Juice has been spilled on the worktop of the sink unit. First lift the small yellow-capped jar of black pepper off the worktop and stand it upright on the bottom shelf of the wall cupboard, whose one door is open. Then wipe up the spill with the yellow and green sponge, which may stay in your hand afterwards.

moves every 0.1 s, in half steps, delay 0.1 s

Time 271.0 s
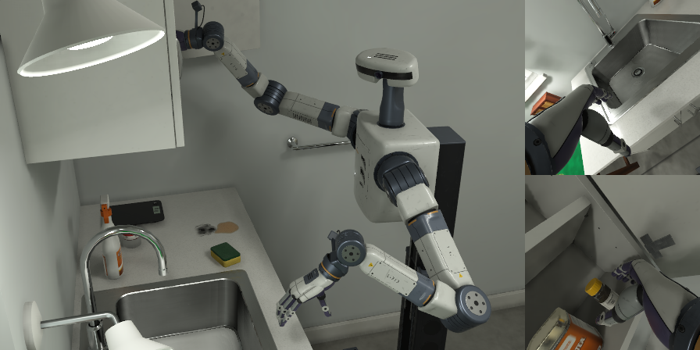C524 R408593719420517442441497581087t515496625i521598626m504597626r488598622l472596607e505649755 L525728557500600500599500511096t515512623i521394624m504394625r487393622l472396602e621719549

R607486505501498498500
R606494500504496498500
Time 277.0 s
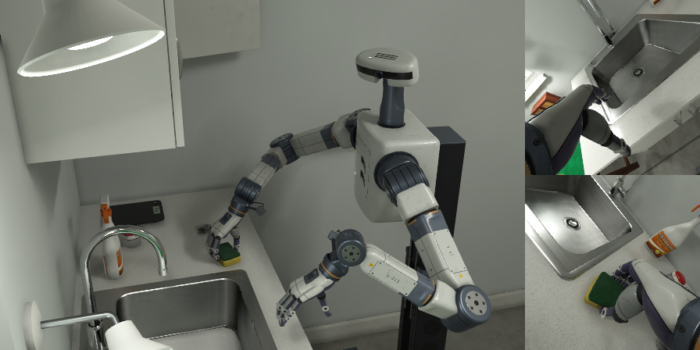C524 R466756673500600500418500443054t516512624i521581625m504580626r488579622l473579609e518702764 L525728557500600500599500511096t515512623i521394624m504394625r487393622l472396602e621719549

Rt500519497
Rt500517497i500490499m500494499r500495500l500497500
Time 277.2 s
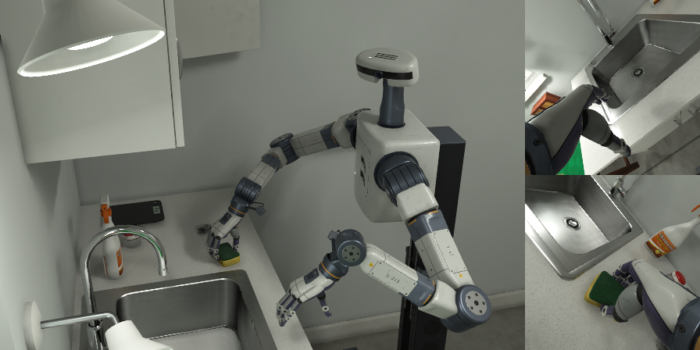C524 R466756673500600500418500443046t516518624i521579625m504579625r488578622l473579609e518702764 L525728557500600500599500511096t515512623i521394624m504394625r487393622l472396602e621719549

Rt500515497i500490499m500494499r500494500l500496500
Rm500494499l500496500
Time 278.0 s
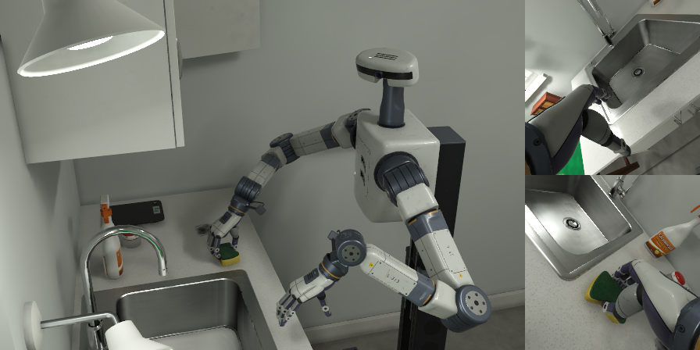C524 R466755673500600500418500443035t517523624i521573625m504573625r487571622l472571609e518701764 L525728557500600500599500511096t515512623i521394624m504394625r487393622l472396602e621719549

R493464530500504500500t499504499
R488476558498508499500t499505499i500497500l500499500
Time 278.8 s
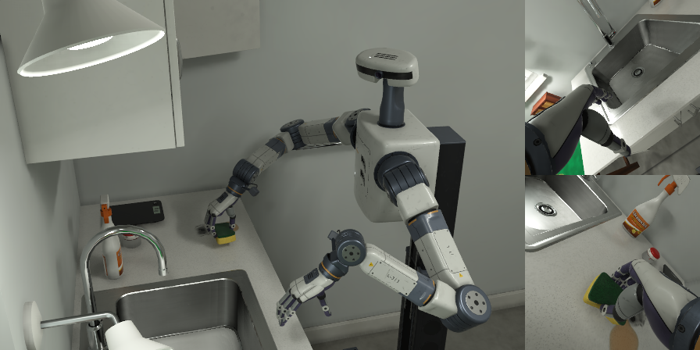C524 R462750700500600499411500455043t516516625i521575626m504573625r487570622l472569609e528693780 L525728557500600500599500511096t515512623i521394624m504394625r487393622l472396602e621719549

R494502525
R496500512
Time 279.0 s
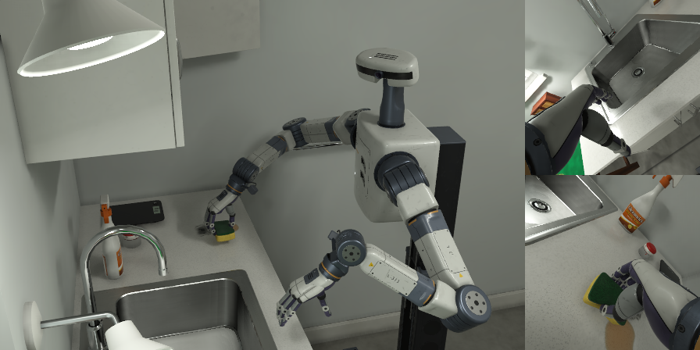C524 R461750704500600499409500458044t516515625i521575626m504574626r487570622l472569609e530692782 L525728557500600500599500511096t515512623i521394624m504394625r487393622l472396602e621719549

Ri500497499
hold
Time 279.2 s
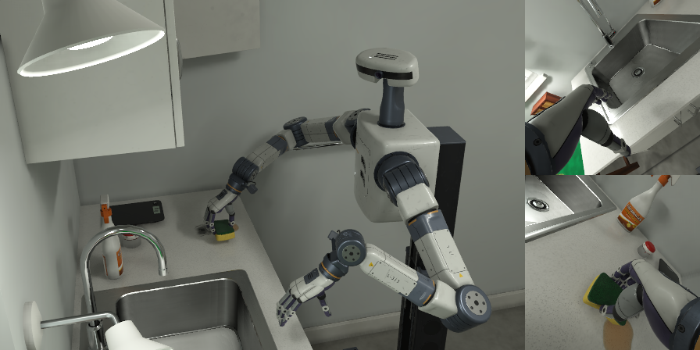C524 R461750705500600499409500458044t516515625i521575626m504574626r487570622l472569609e530692783 L525728557500600500599500511096t515512623i521394624m504394625r487393622l472396602e621719549

hold
R499510504
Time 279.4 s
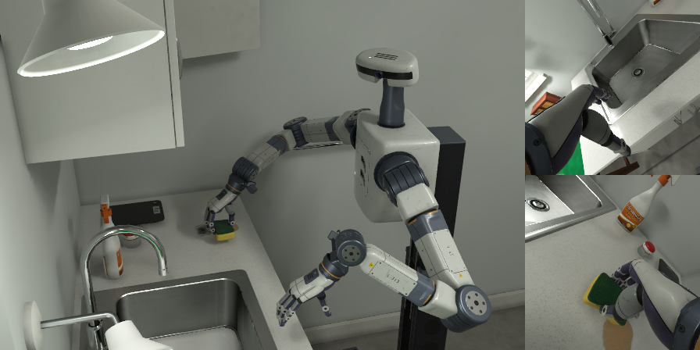C524 R461750705500600499409500458045t516515625i521575626m504574626r487570622l472569609e530692783 L525728557500600500599500511096t515512623i521394624m504394625r487393622l472396602e621719549

R497520510502502501500
R496530516
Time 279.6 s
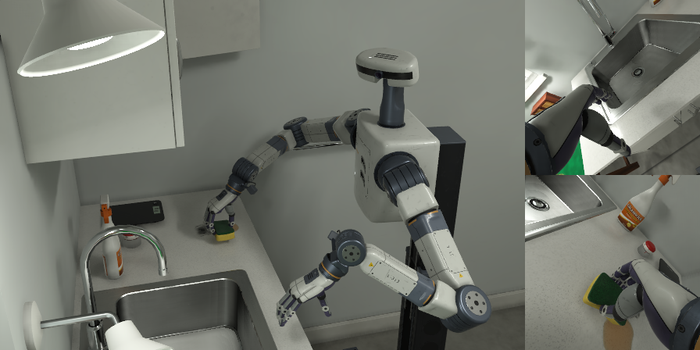C524 R460752705500600500409500458045t516515625i521575626m504574626r487570622l472569609e531692783 L525728556500600500599500511096t515512623i521394624m504394625r487393622l472396602e621719549

R495532521
R492524536
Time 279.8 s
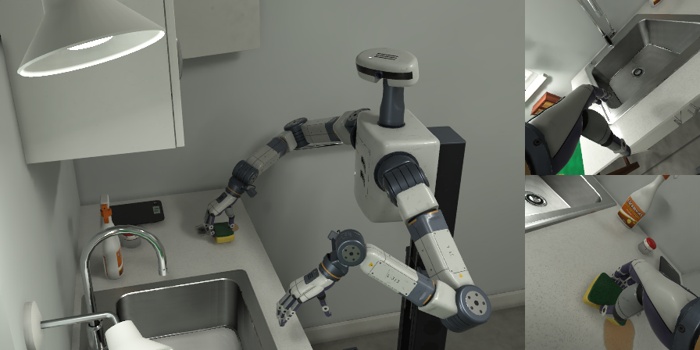C524 R460755707500600500409500458045t516515625i521575626m504574626r487570622l472569609e531693783 L525728557500600500599500511096t515512623i521394624m504394625r487393622l472396602e621719549

R487512549
R484506560
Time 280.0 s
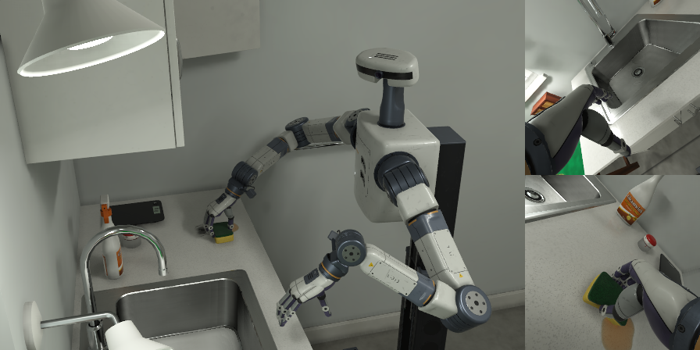C524 R459757711499600500409500458045t517515625i521575626m504574626r487570622l472569609e532693784 L525728556500600500599500511096t515512623i521394624m504394625r487393622l472396602e621719549

R484504563
R483504564
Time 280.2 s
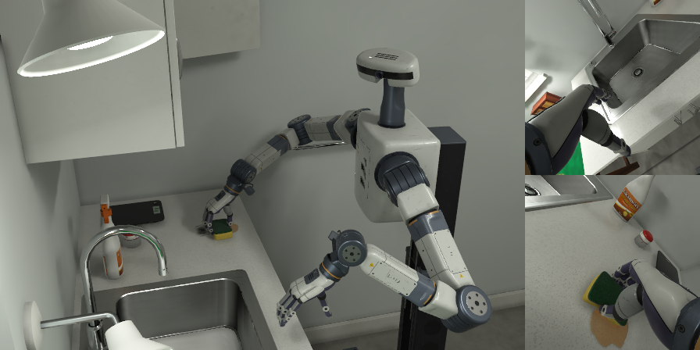C524 R457757717499600500409500458045t517515625i521575626m504574626r487570622l472569609e534691786 L525728556500600500599500511096t515512623i521394624m504394625r487393622l472396602e621719549

R489504563
R511504553
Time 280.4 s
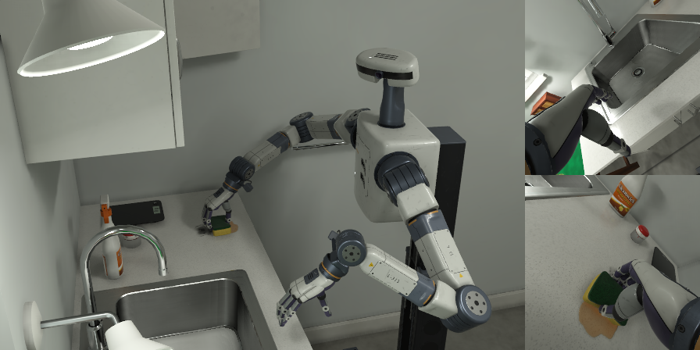C524 R456757724499600500409500458045t517515625i521575626m504574626r487570622l472569609e537689788 L525728556500600500599500511096t515512623i521394624m504394625r487393622l472396602e621719549

R534504542
R547504517
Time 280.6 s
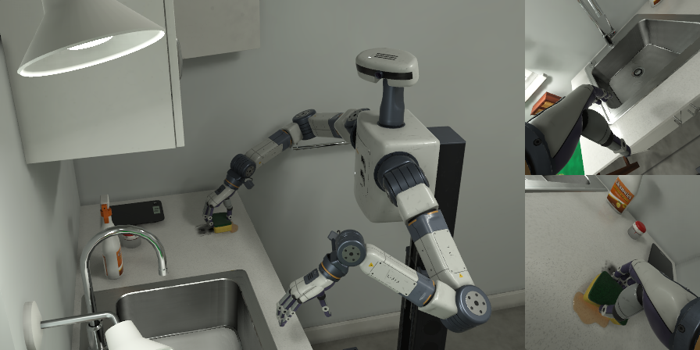C524 R458757729499600500409499458044t517515625i521575626m504574626r487570622l472569609e540688791 L525728556500600500599500511096t515512623i521394624m504394625r487393622l472396602e621719549

R550504492
R540504465t499507499
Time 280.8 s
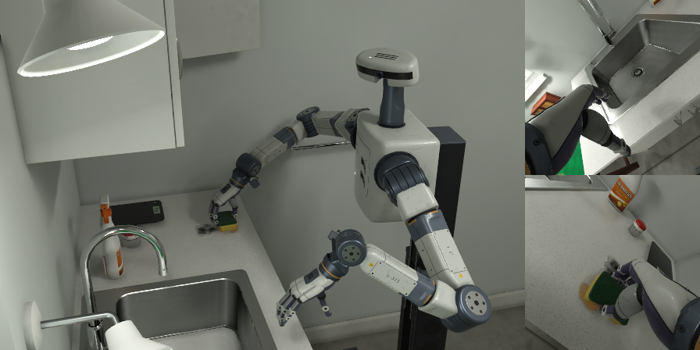C524 R463757730499600500409499458044t516515625i521575626m504574626r487570622l472569609e543686793 L525728557500600500599500511096t515512623i521394624m504394625r487393622l472396602e621719549

R529504447
R521502436
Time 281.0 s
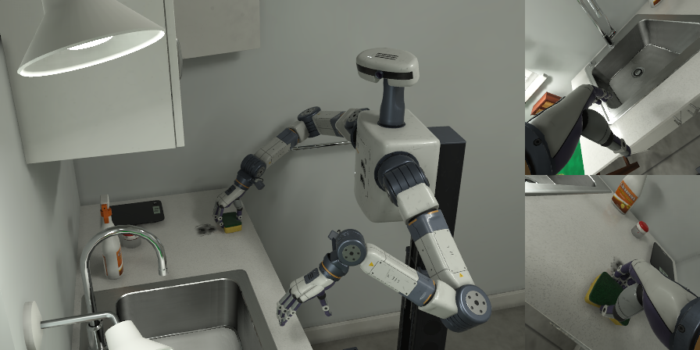C524 R466757726499600500409499459044t515515625i521575626m504574626r487570622l472569609e544686794 L525728557500600500599500511096t515512623i521394624m504394625r487393622l472396602e621719549

R518502437
R518498437t500509499
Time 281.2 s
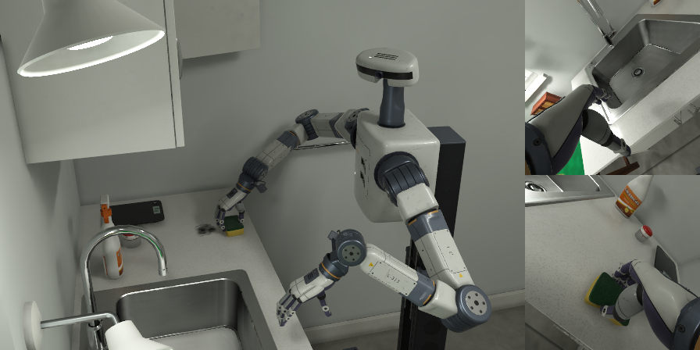C524 R468757719499600500409499458045t515514625i521575626m504574626r487570622l472569609e542688792 L525728557500600500599500511096t515512623i521394624m504394625r487393622l472396602e621719549

R518490437m500498499
R515476427500498500500
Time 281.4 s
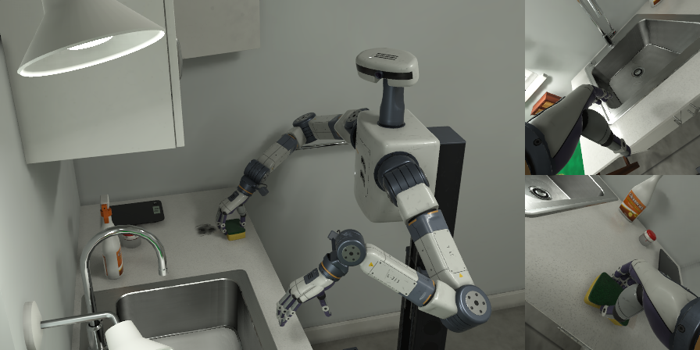C524 R470756713499600500409500458044t515515625i521575626m504574626r487570622l472569609e540691790 L525728557500600500599500511096t515512623i521394624m504394625r487393622l472396602e621719549

R510464418500496500500
R499472406500490500500
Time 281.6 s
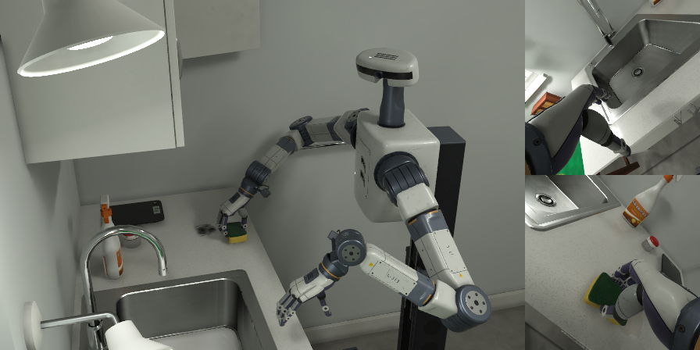C524 R471753704499600500409500458044t516515625i521575626m504573625r487570622l472569609e537693787 L525728557500600500599500511096t515512623i521394624m504394625r487393622l472396602e621719549

R488488397500484500500
R482498396500482497500
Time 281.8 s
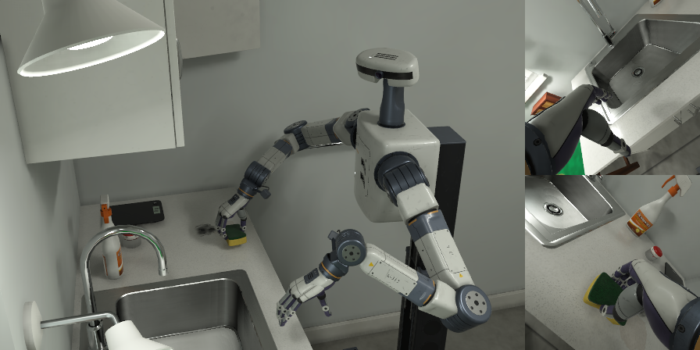C524 R471751694499600500411500454044t516515625i521575626m504573625r487570622l472569609e531695782 L525728557500600500599500511096t515512623i521394624m504394625r487393622l472396602e621719549

R481500403500484500500
R487508422500488500500
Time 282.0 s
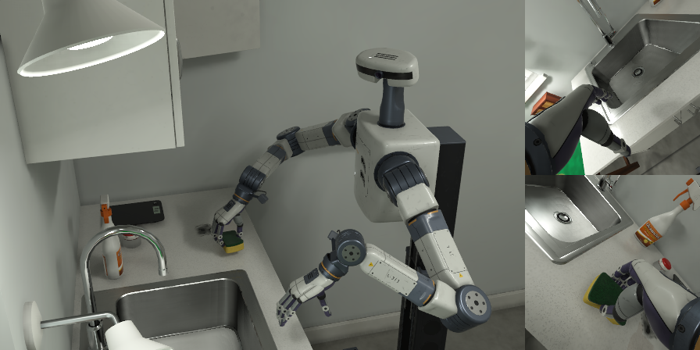C524 R468751683501600500415501448044t516515625i521575626m504573625r487570622l472569609e524698774 L525728556500600500599500511096t515512623i521394624m504394625r487393622l472396602e621719549

R494520444500490500500
R497524473
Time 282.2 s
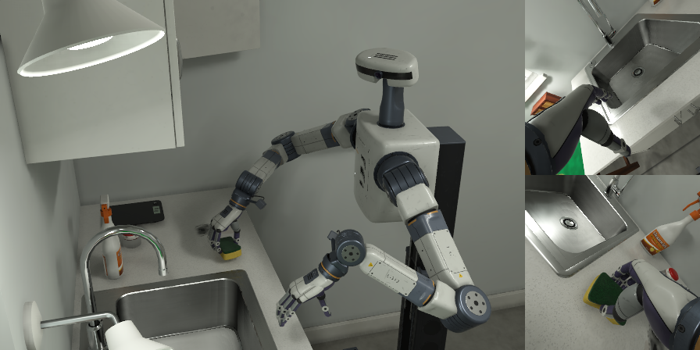C524 R467752675501600501417501444044t516515625i521575626m504573625r487570622l472569609e519700767 L525728556500600500599500511096t515512623i521394624m504394625r487393622l472396602e621719549

R499522492
R500514500
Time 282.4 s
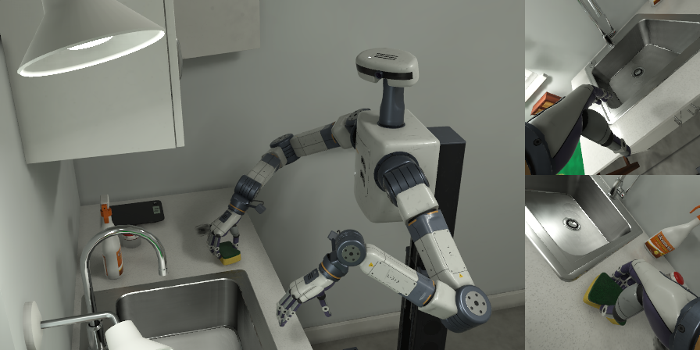C524 R466755673500600501418501443044t516515625i521575626m504573625r487570622l472569609e518702764 L525728556500600500599500511096t515512623i521394624m504394625r487393622l472396602e621719549

hold
hold
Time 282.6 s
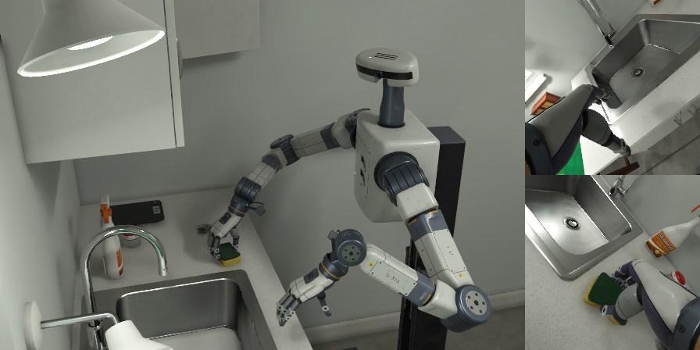C524 R466756673500600500418500443044t516515625i521575626m504573625r487570622l472569609e518703763 L525728557500600500599500511096t515512623i521394624m504394625r487393622l472396602e621719549

hold
Rt499507499i500498500m501500500r500499500l500502500
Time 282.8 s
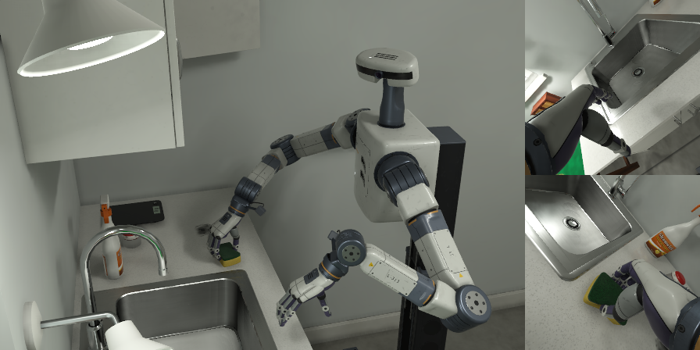C524 R466756673500600500418500443044t516515625i521575626m504573625r487570622l472569609e518703763 L525728556500600500599500511096t515512623i521394624m504394625r487393622l472396602e621719549

Rt499499500i500506500m500507500r500508500l500510501
Rt499490500i500513500m500515500r500513500l500518500
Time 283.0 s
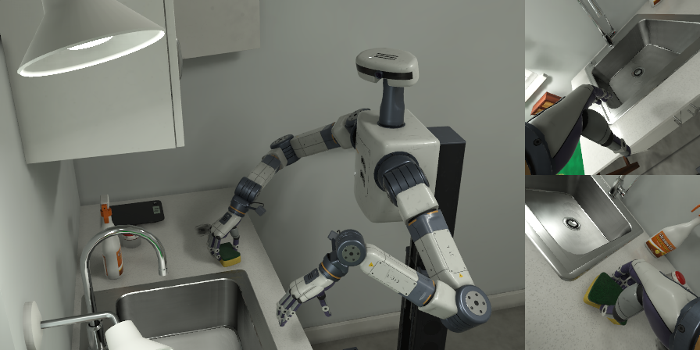C524 R466756673500600500418500443045t516515625i521576626m504574625r487571622l472571610e518703764 L525728556500600500599500511096t515512623i521394624m504394625r487393622l472396602e621719549

Rt499488500i500514500m500515500r500517499l500519498
Rt500490499i500511499m500511499r500516499l501511498
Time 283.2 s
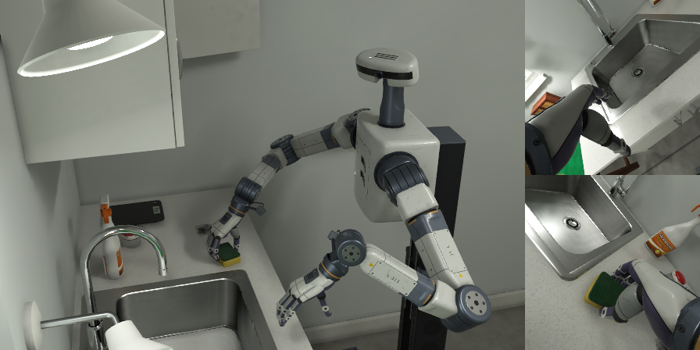C524 R466756673500600500418500443061t515509625i521585626m504584625r487581622l472584610e518703764 L525728557500600500599500511096t515512623i521394624m504394625r487393622l472396602e621719549

Ri500505500m500505500r500510499
Rt500498500i500501500r500503500l500503499
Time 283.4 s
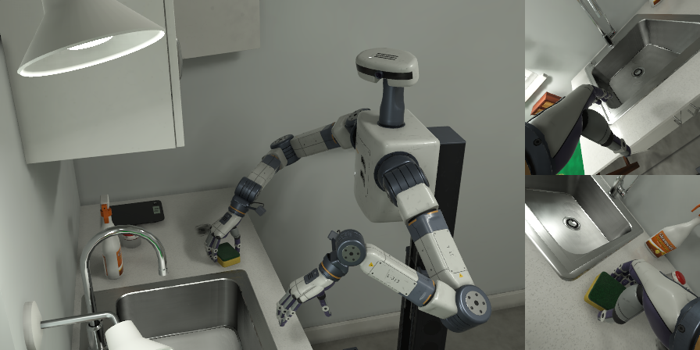C524 R466756673500600500418500443073t515503624i521591625m504591625r487591622l473591608e519703764 L525728557500600500599500511096t515512623i521394624m504394625r487393622l472396602e621719549

hold
R500496500t500493500i500507500m500507500r500507500l499508497
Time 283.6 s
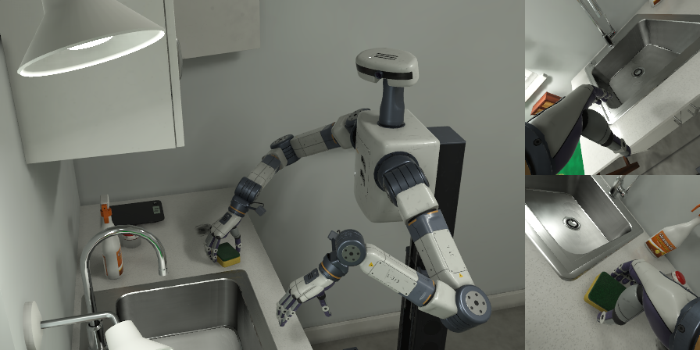C524 R466756673500600500418500443076t515501624i521592626m504592625r487593622l473592608e519703764 L525728557500600500599500511096t515512623i521394624m504394625r487393622l472396602e621719549

R500488500
R500470500m500506500
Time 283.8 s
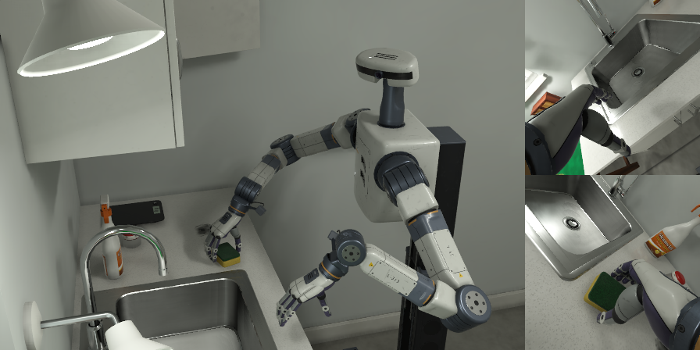C524 R466755673500600500418500443083t515498625i521596626m504596626r487596622l472596607e518703764 L525728557500600500599500511096t515512623i521394624m504394625r487393622l472396602e621719549

R500452500
R504434501l500502499
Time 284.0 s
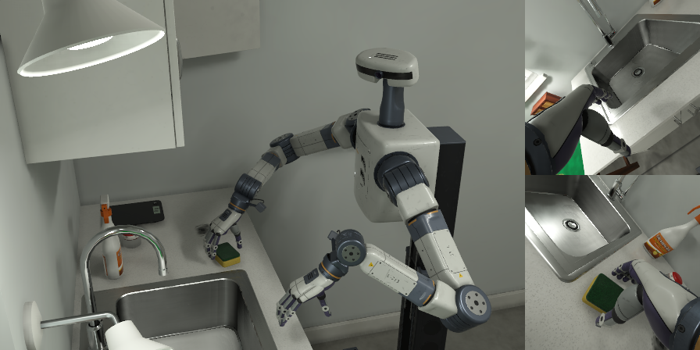C524 R467752673500600500418500443089t515494624i521599626m504599625r487600622l472598606e518701764 L525728557500600500599500511096t515512623i521394624m504394625r487393622l472396602e621719549

R510420503
R515418506
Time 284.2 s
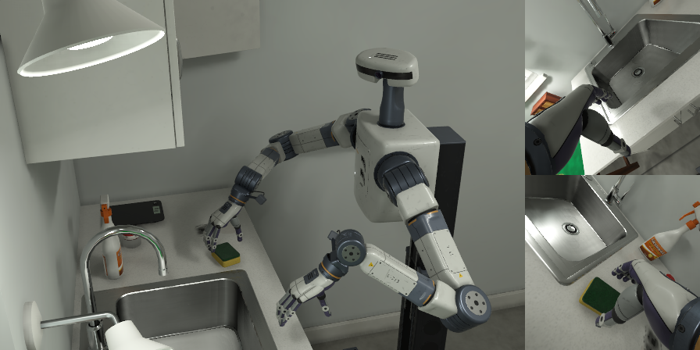C524 R467744673500600500418500443090t515494624i521599626m504599626r487600622l472598605e517698765 L525728557500600500599500511096t515512623i521394624m504394625r487393622l472396602e621719549

R518430506
R516446504
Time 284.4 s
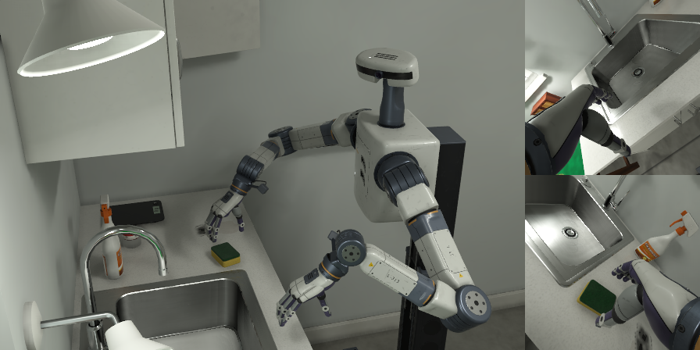C524 R469735674500600500418500443090t515494624i521599626m504599626r487600622l472599605e516695766 L525728556500600500599500511096t515512623i521394624m504394625r487393622l472396602e621719549

R510466503
R505482504
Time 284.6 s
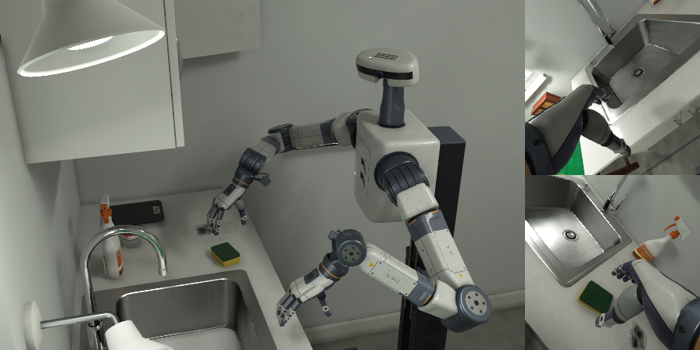C524 R471730674500600500418500443090t515494624i521599626m504599626r487600622l472599605e516692767 L525728557500600500599500511096t515512623i521394624m504394625r487393622l472396602e621719549

R502494501
hold
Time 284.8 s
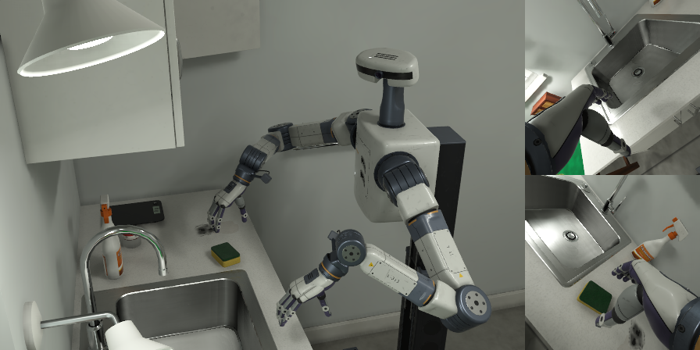C524 R471729674500600500418500443090t515494624i521599626m504599626r487600622l472599605e515691767 L525728556500600500599500511096t515512623i521394624m504394625r487393622l472396602e621719549

hold
hold
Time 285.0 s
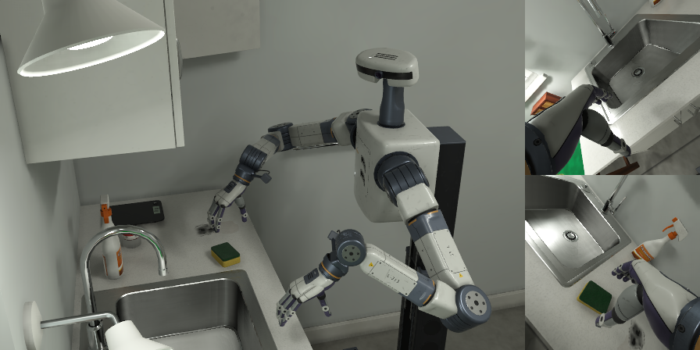C524 R471729674500600500418500443090t515494624i521599626m504599626r487600622l472599605e515691767 L525728557500600500599500511096t515512623i521394624m504394625r487393622l472396602e621719549

hold
hold
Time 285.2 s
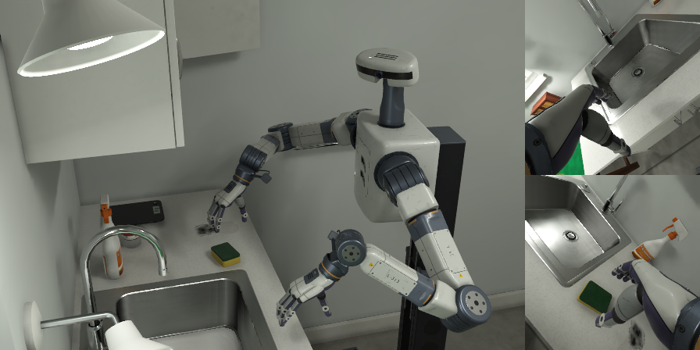C524 R471729674500600500418500443090t515494624i521599626m504599626r487600622l472599605e515691767 L525728557500600500599500511096t515512623i521394624m504394625r487393622l472396602e621719549

hold
hold
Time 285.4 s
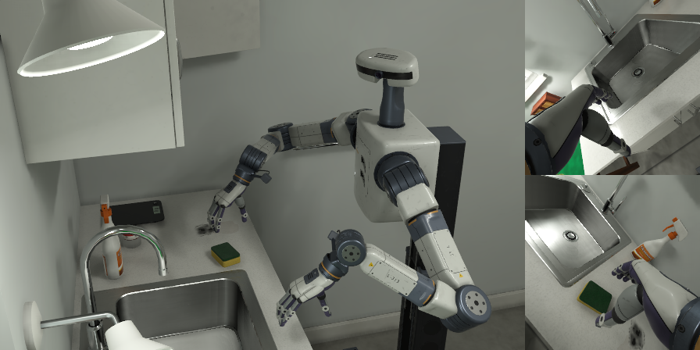C524 R471729674500600500418500443090t515494624i521599626m504599626r487600622l472599605e515691767 L525728557500600500599500511096t515512623i521394624m504394625r487393622l472396602e621719549

hold
hold
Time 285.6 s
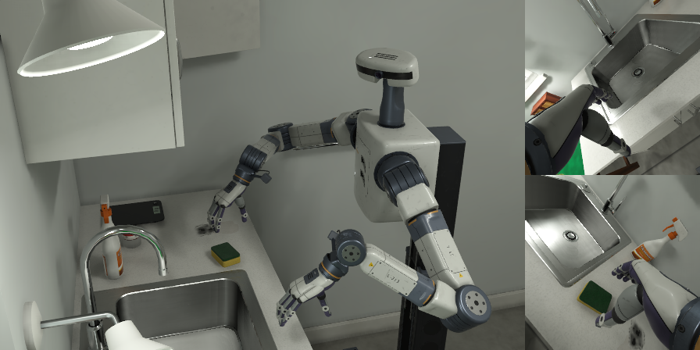C524 R471729674500600500418500443090t515494624i521599626m504599626r487600622l472599605e515691767 L525728557500600500599500511096t515512623i521394624m504394625r487393622l472396602e621719549

hold
hold
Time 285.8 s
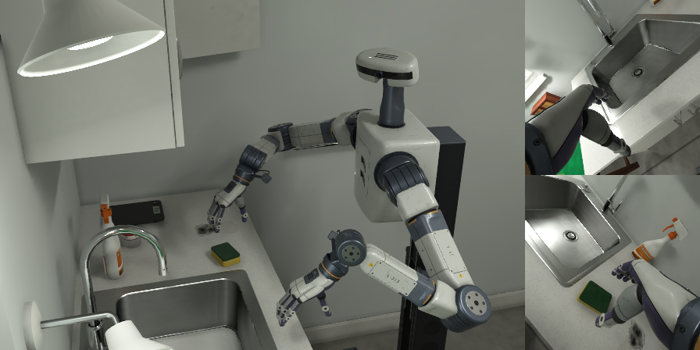C524 R471729674500600500418500443090t515494624i521599626m504599626r487600622l472599605e515691767 L525728557500600500599500511096t515512623i521394624m504394625r487393622l472396602e621719549

hold
hold
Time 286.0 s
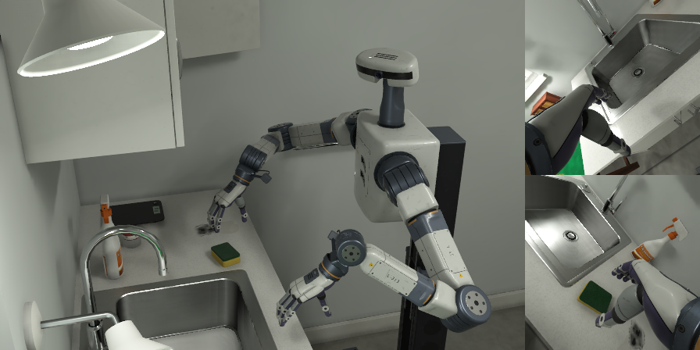C524 R471729674500600500418500443090t515494624i521599626m504599626r487600622l472599605e515691767 L525728557500600500599500511096t515512623i521394624m504394625r487393622l472396602e621719549

hold
hold
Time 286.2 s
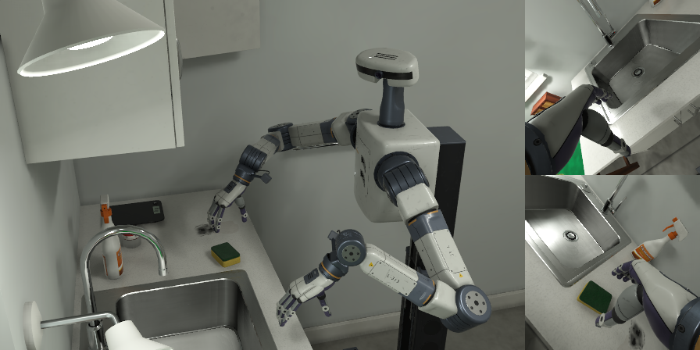C524 R471729674500600500418500443090t515494624i521599626m504599626r487600622l472599605e515691767 L525728557500600500599500511096t515512623i521394624m504394625r487393622l472396602e621719549

done
